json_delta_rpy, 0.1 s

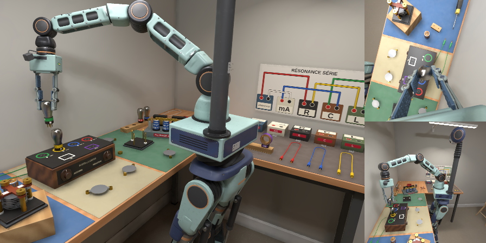R 516 389 276, -12 16 -98, 79 62 0, 39. Base. Camera -499 839 536, 59 -75 -30, -78 -63 3

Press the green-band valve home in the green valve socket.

{"arm": {"position": {"x": -2.8, "y": 10.9, "z": -20.3}, "rotation": {"roll": -0.2, "pitch": -0.5, "yaw": 3.8}, "grip": 0.20}}
